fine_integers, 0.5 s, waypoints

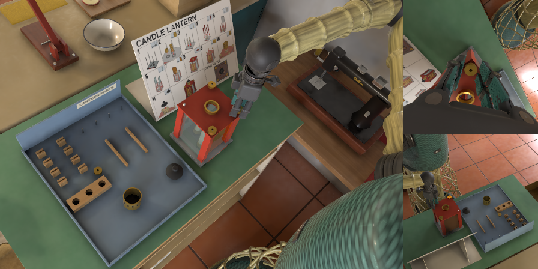R 518 -258 214, 0 0 -100, -47 88 0, 33. Base. Camera 356 394 1056, 19 -50 -85, -79 -59 17
51795,-25825,21393,7555,-30477,11,3333,0,0,0

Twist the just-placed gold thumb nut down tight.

51768,-25827,21379,-5873,-30827,-20,1835,0,2,0
